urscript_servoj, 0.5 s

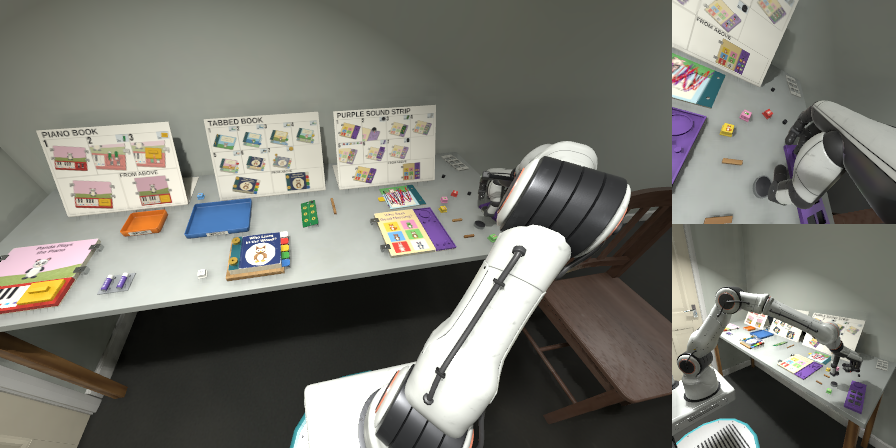R joints 50 31 83 21 39 -58, 595 -498 56, 4 -2 -100, 92 -38 4, 25, tips 23 34 155, 24 99 156, 9 62 105, -14 57 94, -30 55 85. Torso joints 370. Base. Camera 21 139 640, 70 -13 -70, -19 -98 0
servoj([0.8640, 0.5383, 1.4518, 0.3640, 0.6827, -1.0140])
rq_move(207)
set_thumb([0.023, 0.034, 0.155])
set_index([0.024, 0.099, 0.156])
set_middle([0.009, 0.062, 0.105])
set_ring([-0.014, 0.057, 0.094])
set_little([-0.030, 0.055, 0.085])
set_torso([0.370])
set_base([0.000, 0.000, 0.0000])

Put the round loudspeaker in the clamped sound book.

servoj([0.8899, 0.4790, 1.5484, 0.4196, 0.6606, -1.0803])
set_thumb([0.024, 0.033, 0.154])
set_middle([0.008, 0.062, 0.105])
set_base([0.000, 0.000, -0.0001])
